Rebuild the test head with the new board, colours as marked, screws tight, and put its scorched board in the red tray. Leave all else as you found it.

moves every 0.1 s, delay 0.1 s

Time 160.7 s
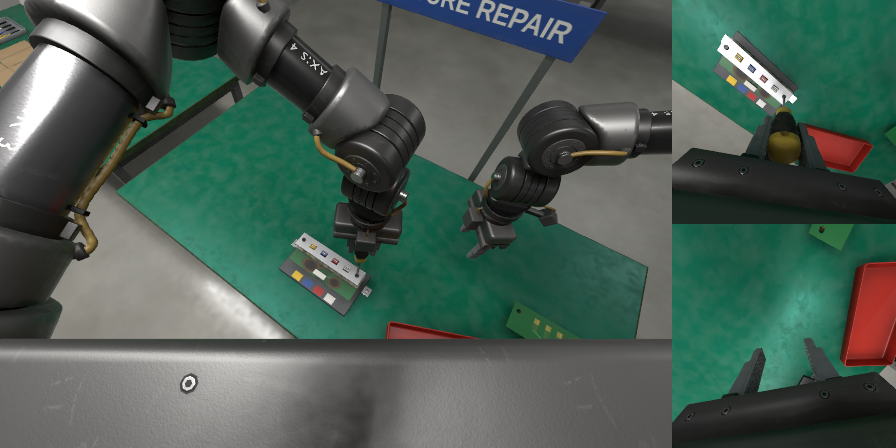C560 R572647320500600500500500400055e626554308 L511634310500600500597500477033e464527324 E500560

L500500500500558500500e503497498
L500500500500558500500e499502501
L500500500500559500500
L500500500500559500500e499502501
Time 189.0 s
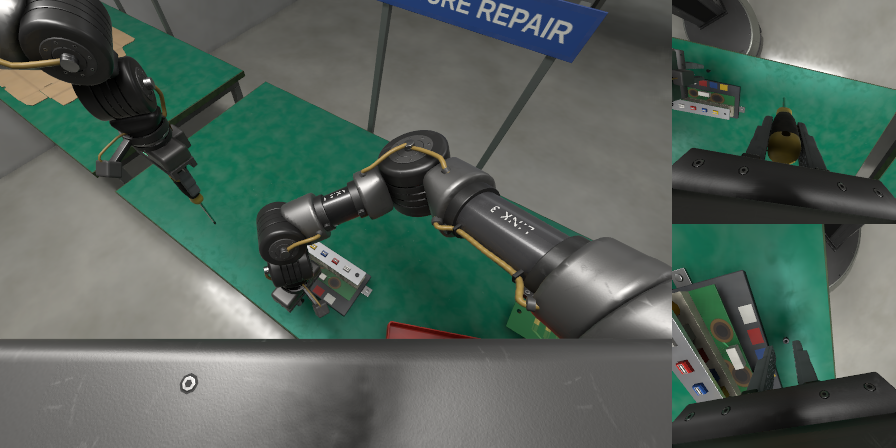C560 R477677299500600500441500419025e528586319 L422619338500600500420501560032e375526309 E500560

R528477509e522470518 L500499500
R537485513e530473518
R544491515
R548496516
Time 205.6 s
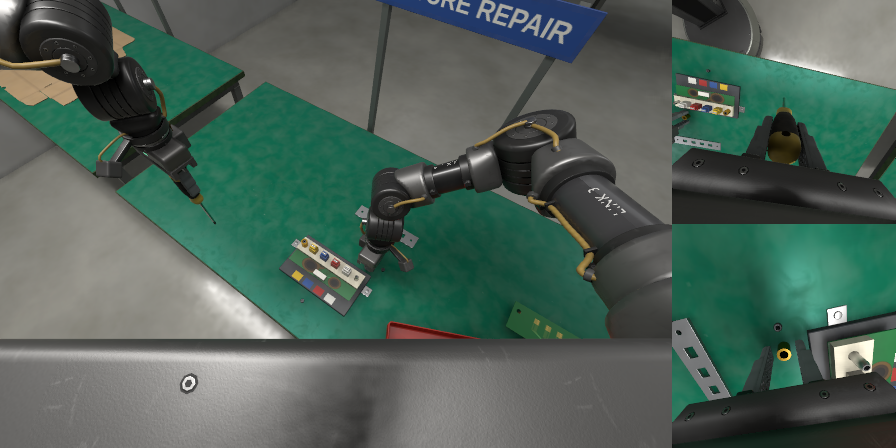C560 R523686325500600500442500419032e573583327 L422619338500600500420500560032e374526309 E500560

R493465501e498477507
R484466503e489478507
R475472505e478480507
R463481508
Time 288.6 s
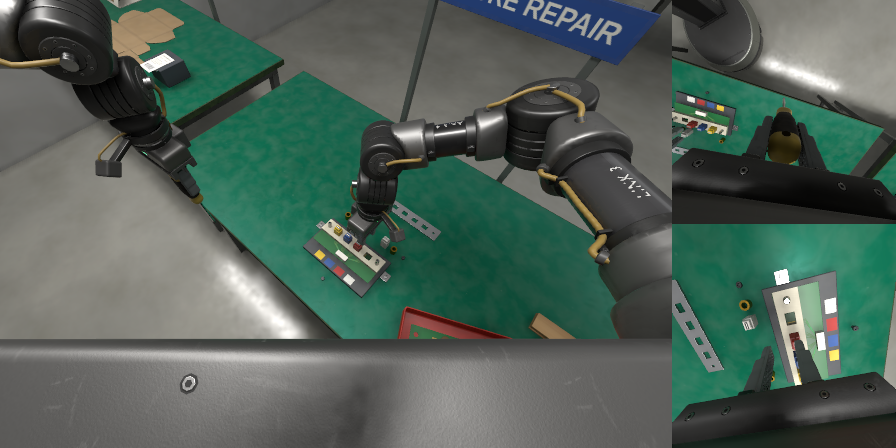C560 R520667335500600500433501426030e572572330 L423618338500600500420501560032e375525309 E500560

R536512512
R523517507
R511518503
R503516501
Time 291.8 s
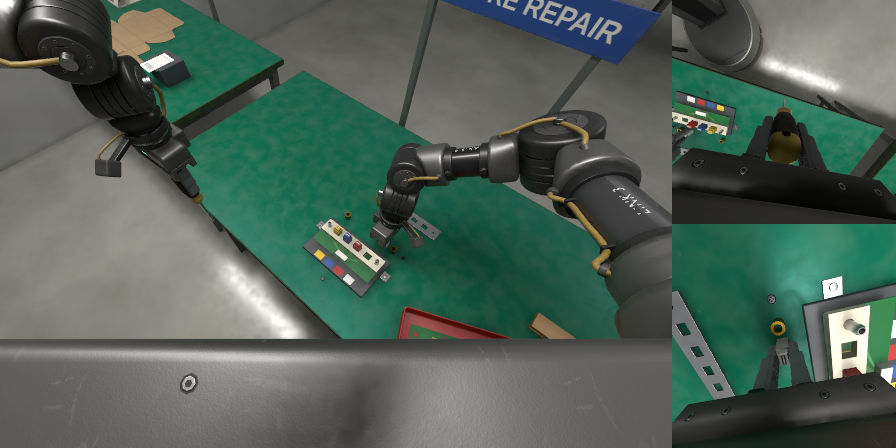C560 R532685340500600500433500426015e581581326 L422618338500600500420500560032e375526309 E500560

R500481499
R496472496
R490470490
R481477482
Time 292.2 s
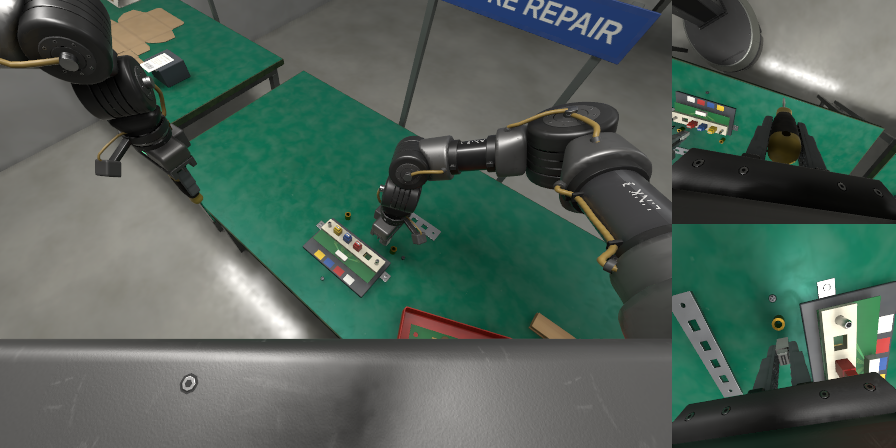C560 R532678339500600500433500426015e582578326 L422618338500600499420501560032e374526309 E500560

R473488474
R473497474e478503503
R478501480e481503502
R487504487
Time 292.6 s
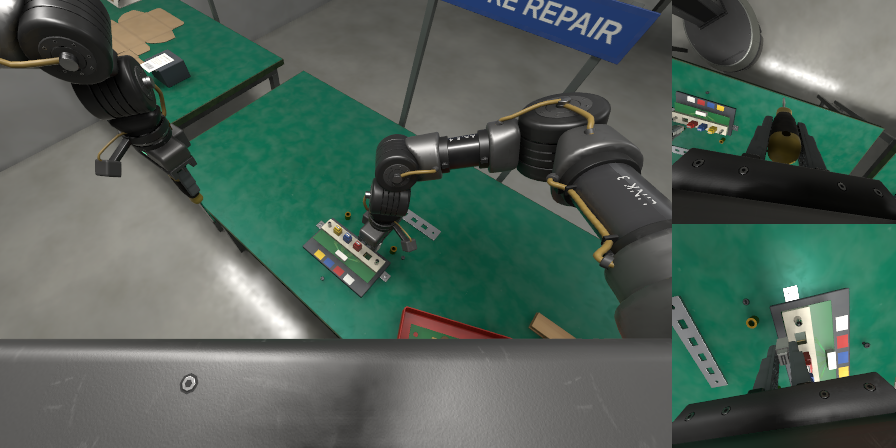C560 R523672330500600500433500426015e577576328 L422618338500600500420500560032e375526309 E500560

R494507493
hold
hold
hold
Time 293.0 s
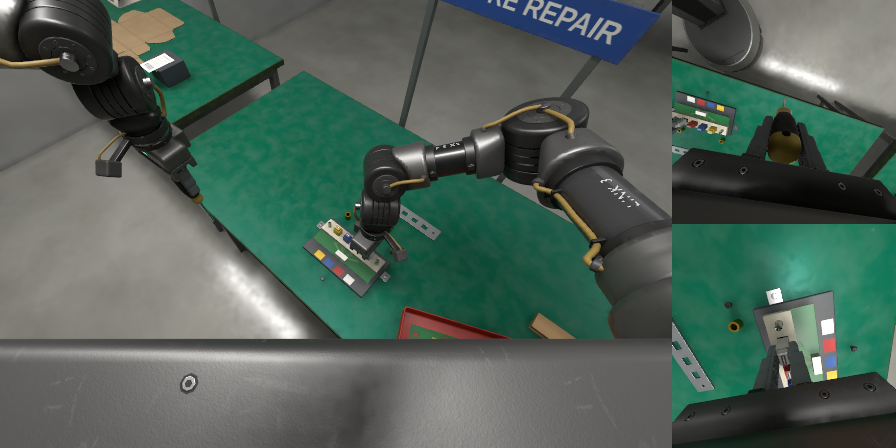C560 R519674327500600500433500426015e573578328 L422618338500600500420500560032e375526309 E500560

hold
R500500500
R500502500
R500505500
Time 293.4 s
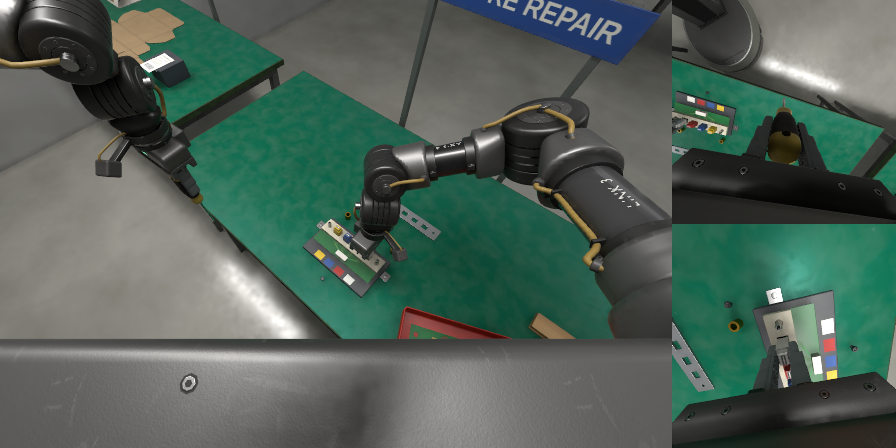C560 R519674327500600500433500426015e573578328 L422619338500600500420501560032e375526309 E500560

R500506500
R500506500500501500500
R500506500
R500506500
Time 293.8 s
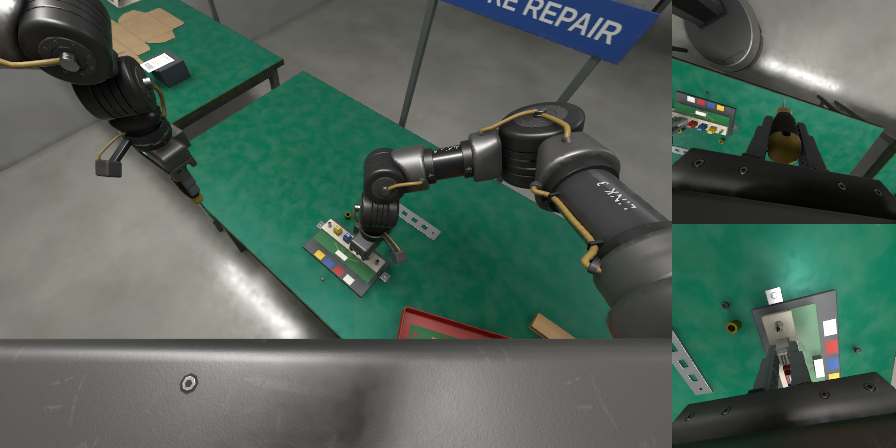C560 R519677327500600500432500426015e573580328 L422619338500600500420500560032e375526309 E500560

R500506500
hold
R500500500
hold
hold
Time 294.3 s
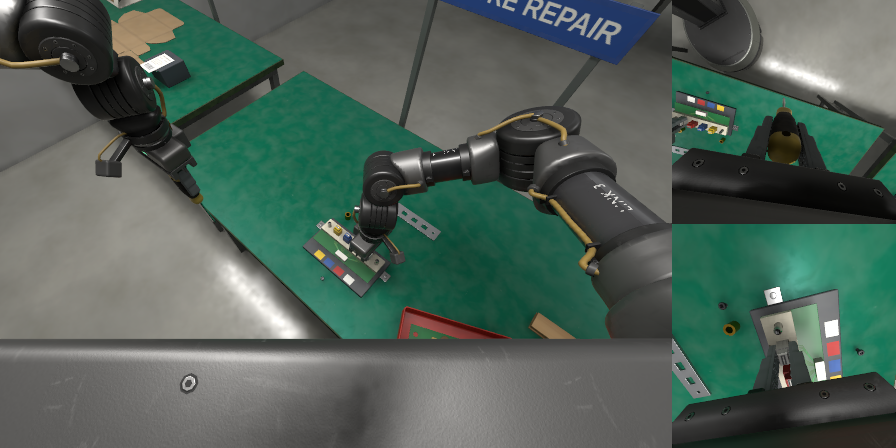C560 R519678327500600500432500426015e572581327 L422618338500600500420500560032e374526309 E500560

hold
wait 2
R500500500500500500515
hold
hold
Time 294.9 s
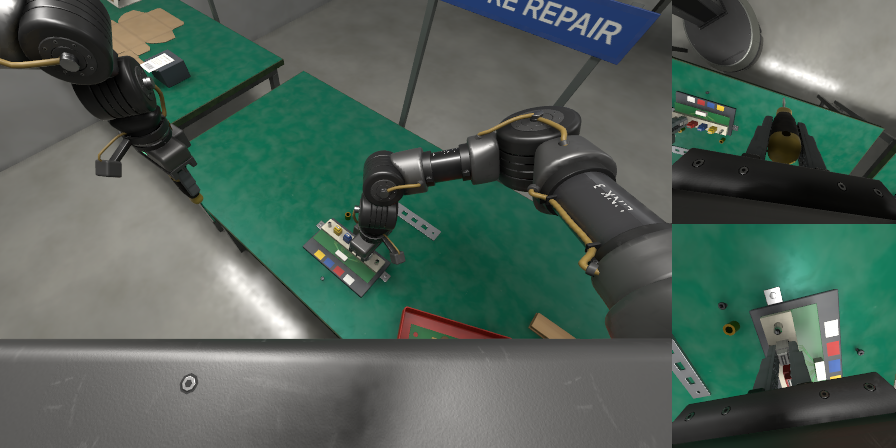C560 R519678327500600500432500426015e572581327 L422618338500600500420500560032e375526309 E500560

hold
R500497500
R500490500
R500481500
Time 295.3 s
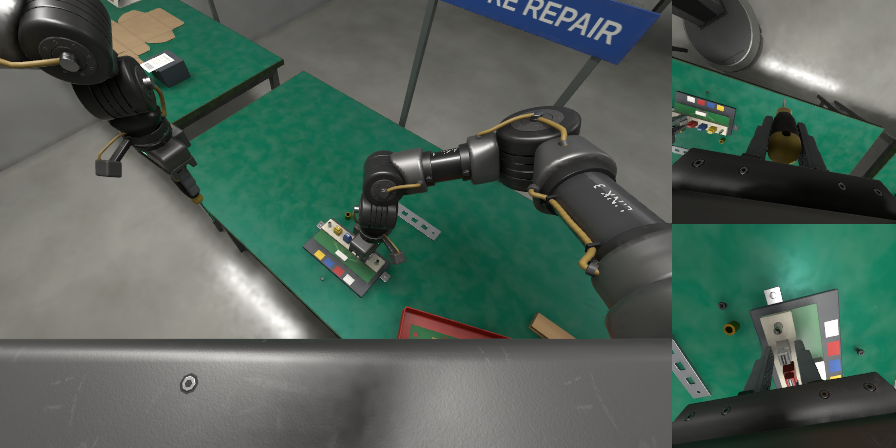C560 R519678327500600500432500426030e572581327 L422618338500600500420500560032e375526309 E500560

R499471502
R497470510e497472508
R491482529e488477507
R485495544500500500503e480489504
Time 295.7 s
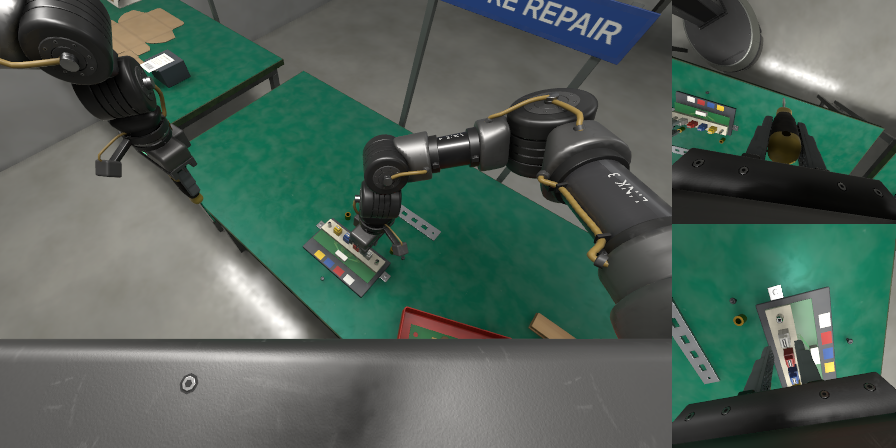C560 R518668329500600500432500426030e573573330 L422618338500600500420500560032e374526309 E500560

R482503552e473496502
R482505552e467498501
R484508549e465501499
R487511541
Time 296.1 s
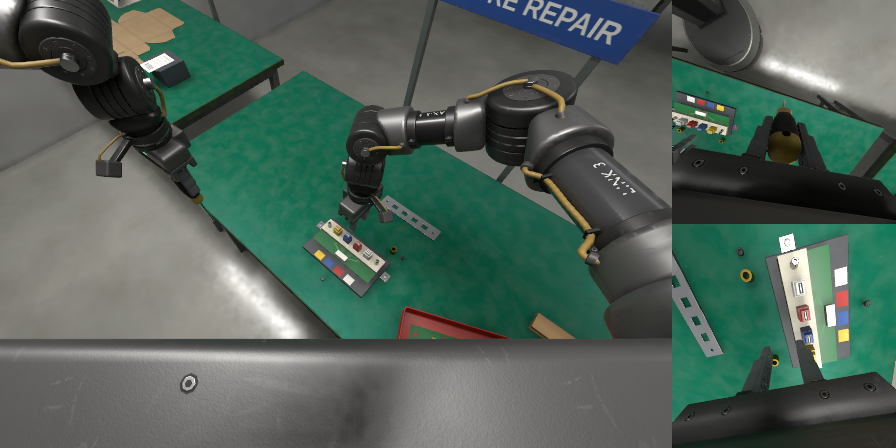C560 R511668348500600499432500426033e562570331 L422619338500600500420500560032e375526309 E500560

R490517530
R494522520
R497525511
R499523505
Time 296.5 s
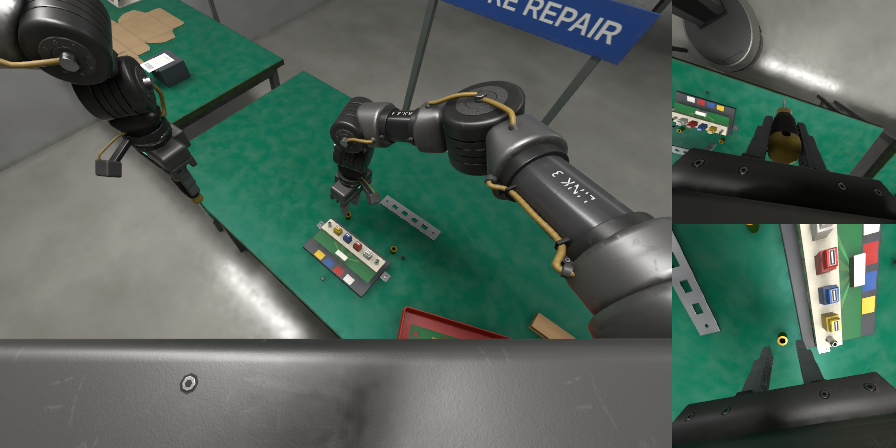C560 R507674362500600499432500426033e549574329 L422618338500600500420500560032e375526309 E500560

R499517501
R500511500
hold
hold
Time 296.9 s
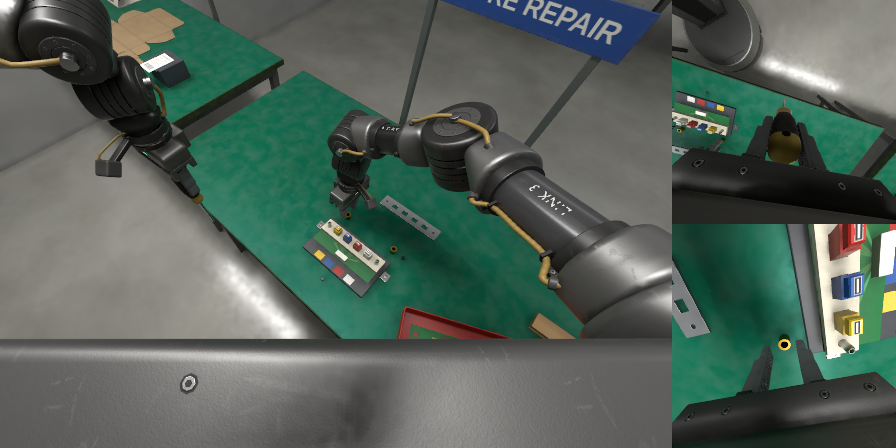C560 R507681363500600500432500426033e544580326 L422618338500600500420500560032e375526309 E500560

hold
R500505499
R500510499
R500512498500499500500
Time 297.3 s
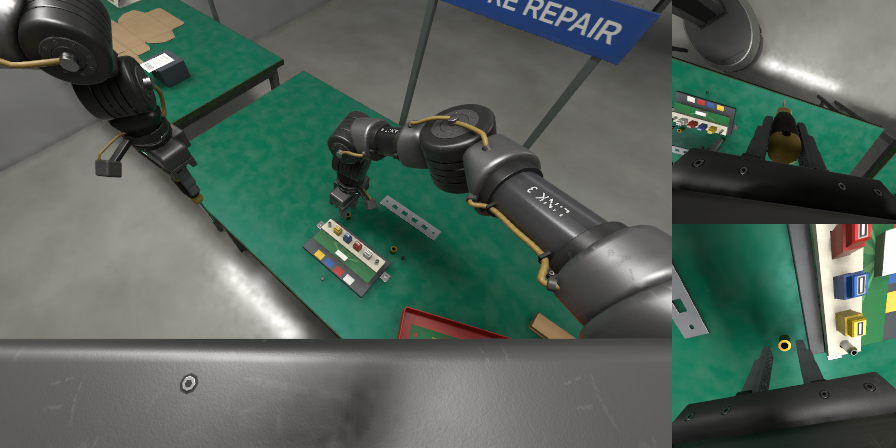C560 R507682363500600500432500426033e543580326 L422618338500600500420500560032e375526309 E500560

R500511500
R500509500
R500506500
hold
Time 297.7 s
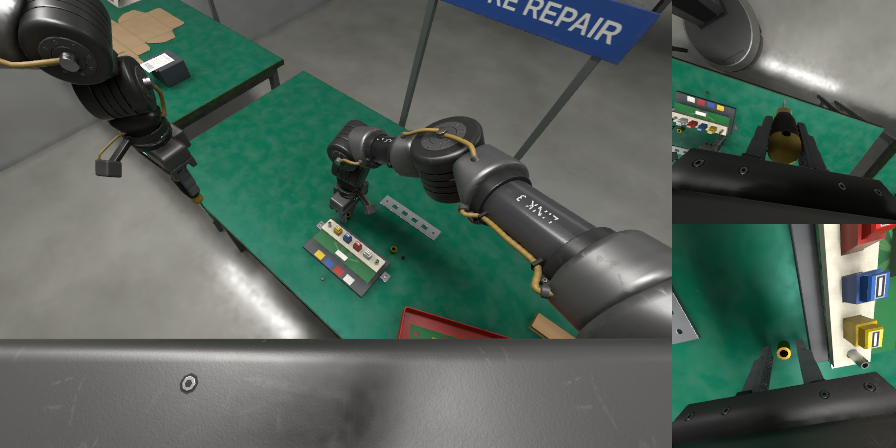C560 R507687363500600500433500426033e541584324 L422618338500600500420500560032e375526309 E500560

hold
R500500500500500500479
hold
hold
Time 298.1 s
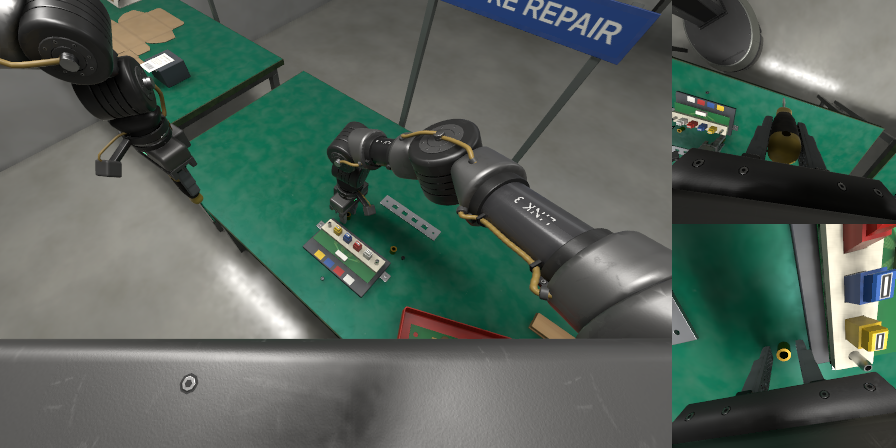C560 R507688363500600500433500426031e540585324 L422618338500600500420500560032e375526309 E500560

hold
hold
R501501500500500500493
R501501500500500500504
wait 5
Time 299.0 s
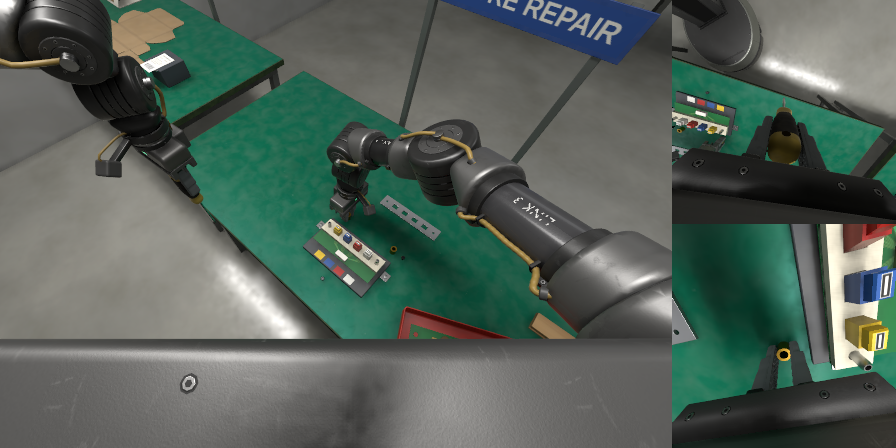C560 R507688363500600500433500426017e540585324 L422618338500600500420500560032e375526309 E500560

R500493500
R500484499
R499473499
R497467496
R492466492e511475510
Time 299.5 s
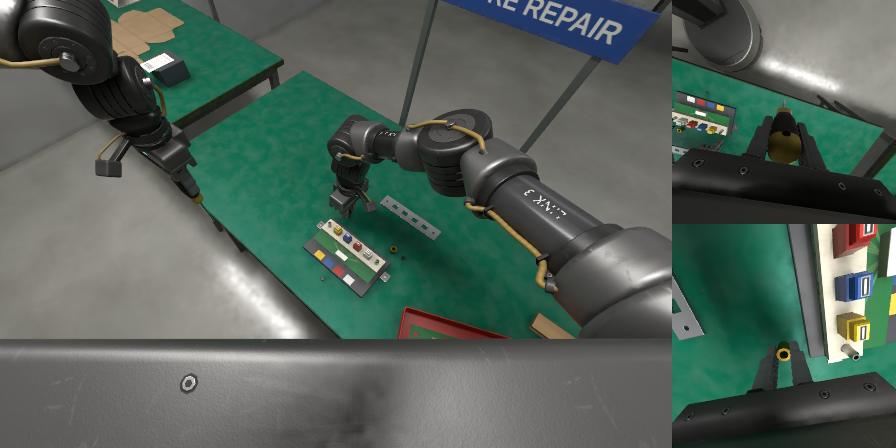C560 R507682362500600500433500426017e544580326 L422619338500600499420501560032e375526309 E500560

R487471486e505479507
R480481480e498488502
R475491476e490497499
R476499478e487501497
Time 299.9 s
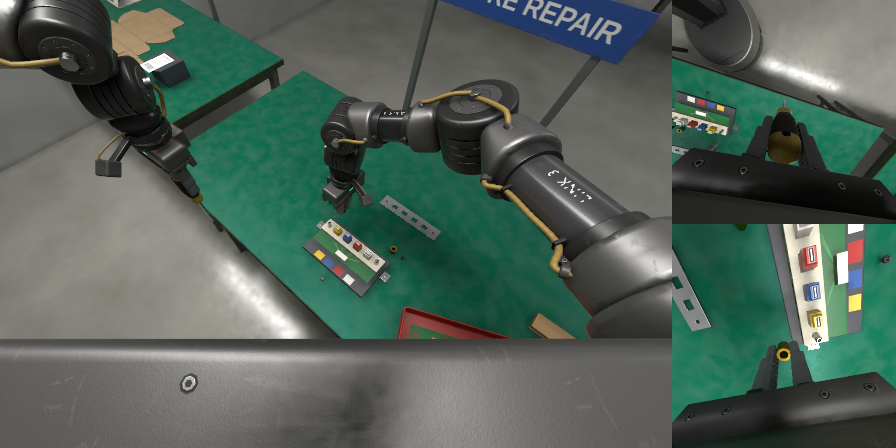C560 R501670358500600500433500426017e547572329 L422618338500600500420500560032e374526309 E500560

R482502482
R490504490
R496505495
R499505499
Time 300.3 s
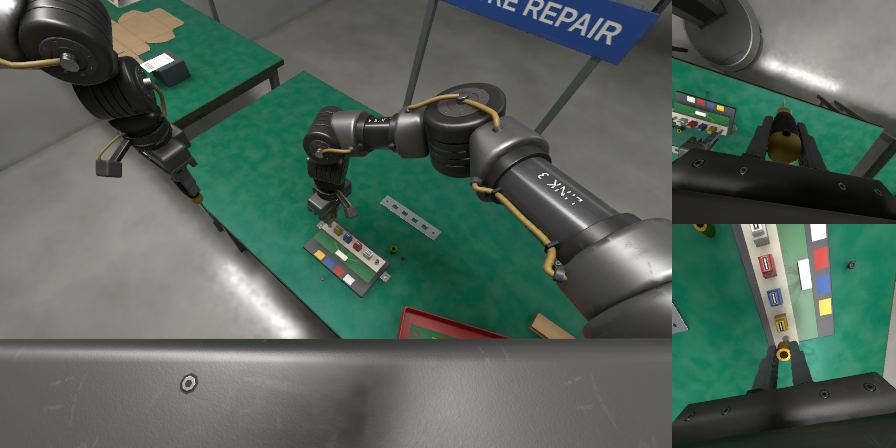C560 R494671350500600500433500426017e543573328 L422619338500600500420501560032e375526309 E500560

hold
R500500500
hold
hold
R501501500
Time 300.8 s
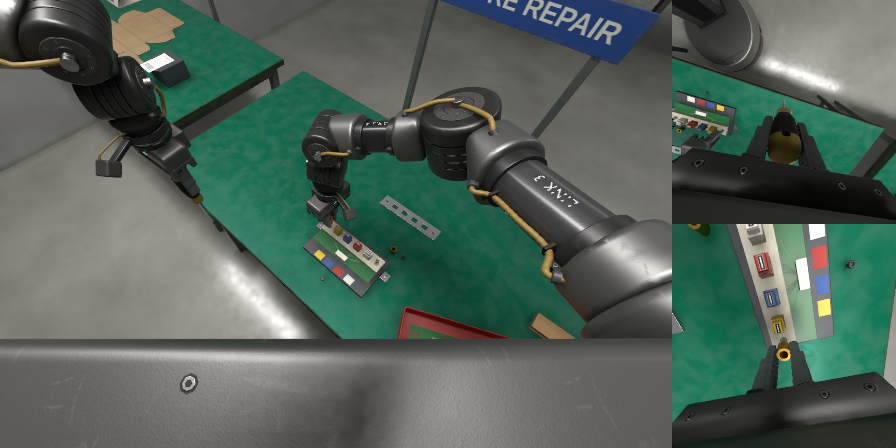C560 R493672350500600500433500426017e542574327 L422619338500600500420501560032e375526309 E500560

R501503500
R500505500
R499506499
R500506499
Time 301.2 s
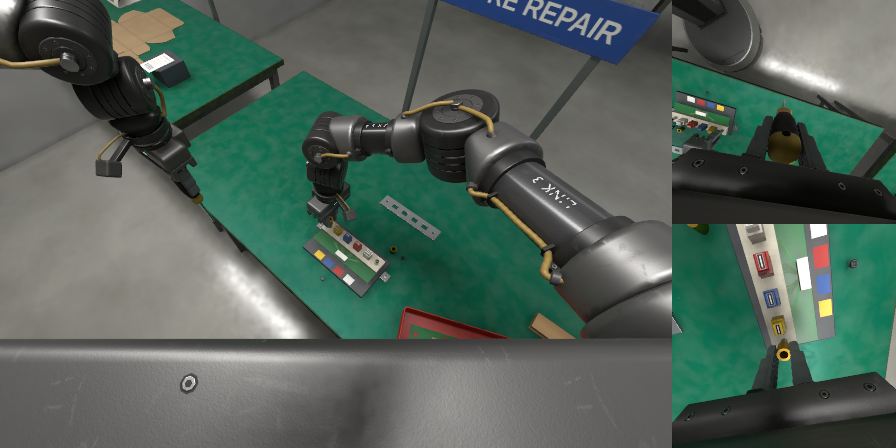C560 R493673350500600500433500426017e542575327 L422619338500600500420500560032e374526309 E500560

R500506500
R500506500
R500507499
R500506500
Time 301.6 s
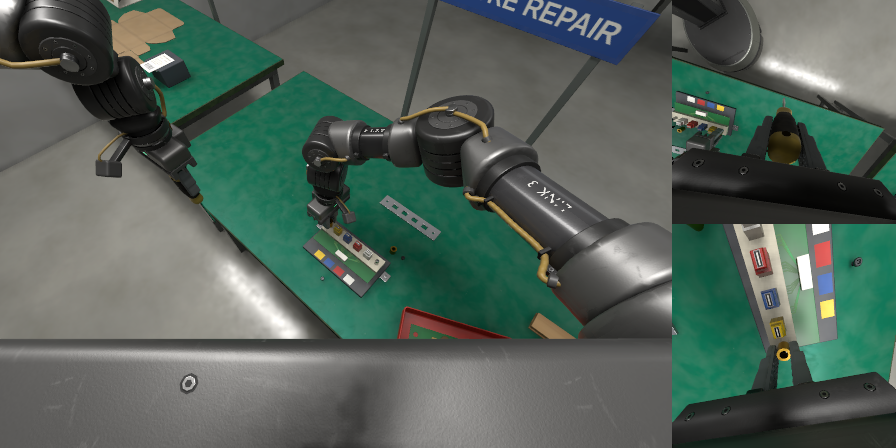C560 R493676350500600500433500426017e541577327 L422619338500600500420500560032e375526309 E500560

R500505500
R500505500
R500503499
hold
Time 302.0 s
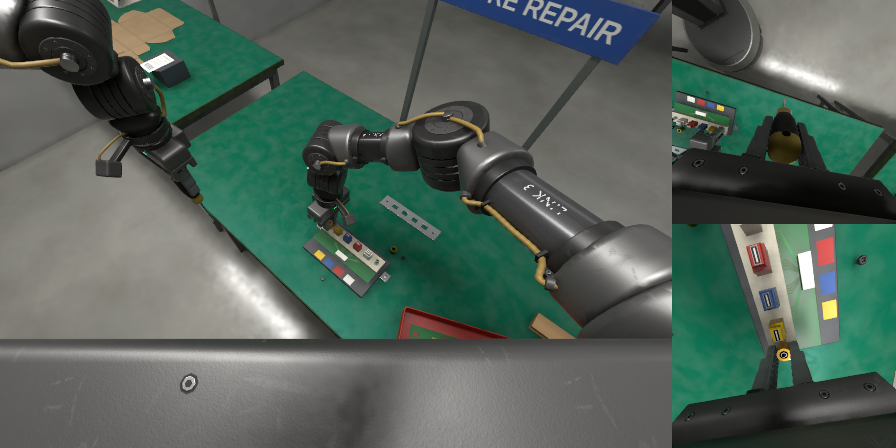C560 R493678350500600500433500426017e540578326 L422619338500600500420500560032e375526309 E500560

hold
R500500500
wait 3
R500500500500500500515
hold
hold
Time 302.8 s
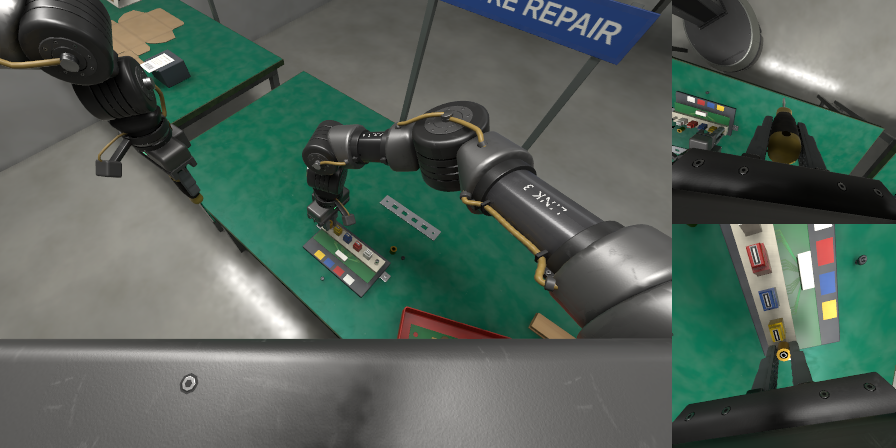C560 R493678350500600500433500426017e540578326 L422619338500600500420500560032e375526309 E500560

hold
hold
R501495500
R501488499
R505479498
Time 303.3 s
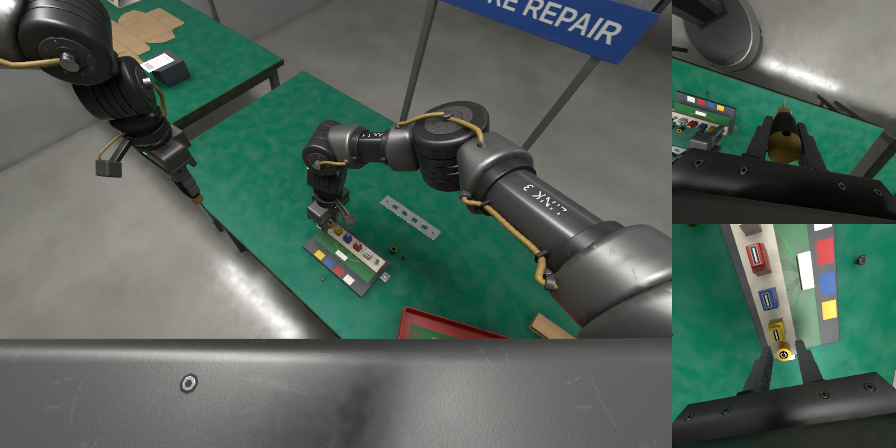C560 R493677350500600500433500426032e540578326 L422619338500600500420500560032e375526309 E500560

R511474496
R526480492
R540491486
R550499482e554497505
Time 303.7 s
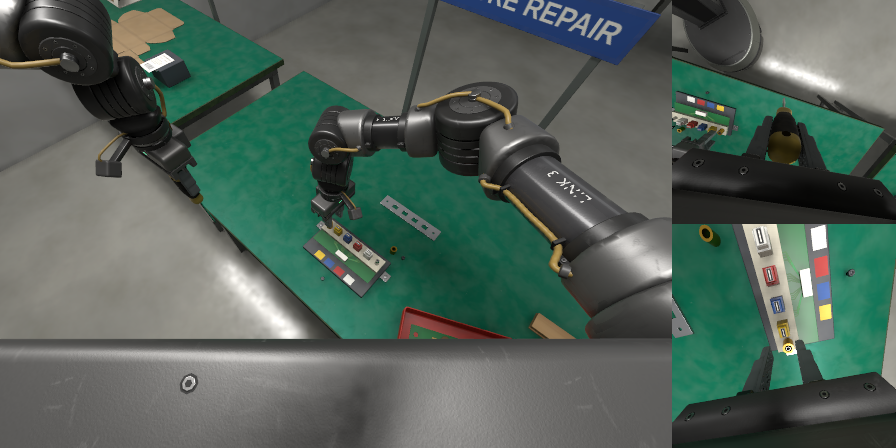C560 R498669348500600500433500426032e549573329 L423619338500600500420501560032e375526309 E500560

R552501482
R552501482
R550501481
R546503483500501500500
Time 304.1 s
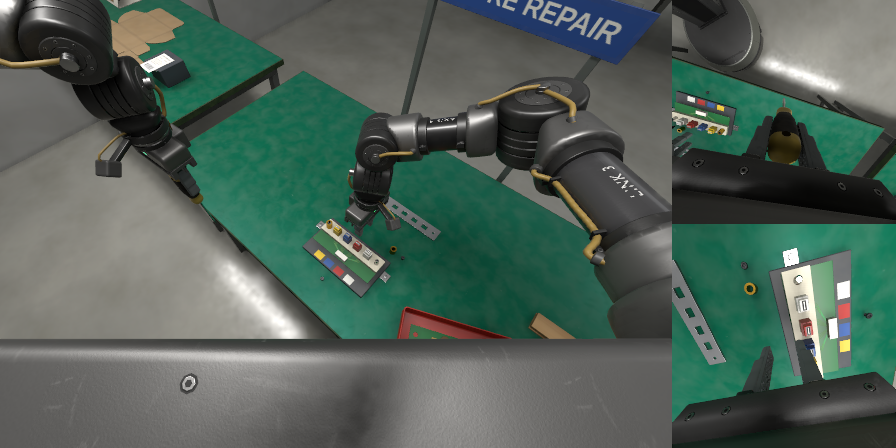C560 R518668341500600500433500426032e571572330 L422618338500600499420500560032e374526309 E500560

R539508486
R530515489e525506492
R521520492
R512522496
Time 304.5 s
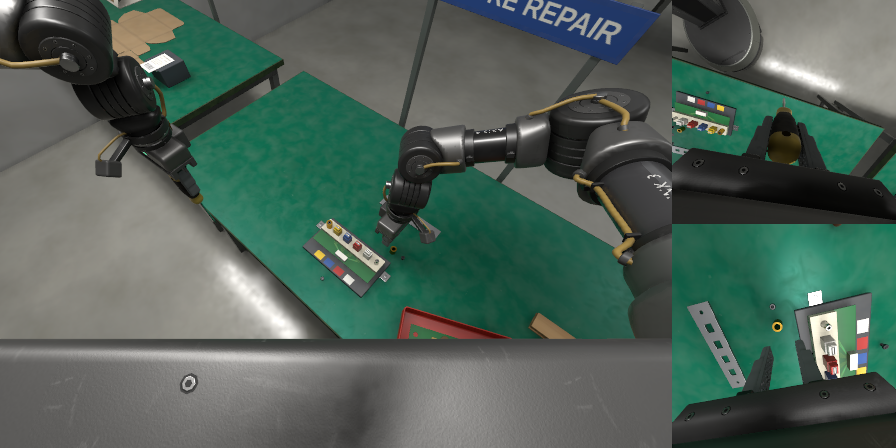C560 R535672335500600500432500426032e588574326 L422618338500600500420500560032e374526309 E500560

R506522498
R502518499
R500512500
R500506500
